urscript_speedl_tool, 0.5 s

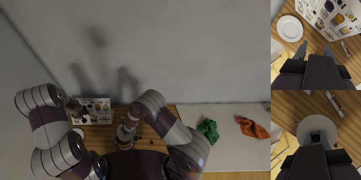R -72 712 291, -22 95 21, 69 0 72, 31. L -405 645 374, -16 95 26, 85 0 53, 59. Base. Camera 958, 0 70 72, 100 0 0

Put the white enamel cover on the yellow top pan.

speedl(in_tool([-0.007, -0.029, 0.083, 0.03, 0.01, -0.07]), a=5) # right
rq_move(255) # right
speedl(in_tool([0.000, 0.000, 0.000, 0.00, 0.00, 0.00]), a=5) # left
rq_move(95) # left
set_base([0.000, 0.000, 0.000])
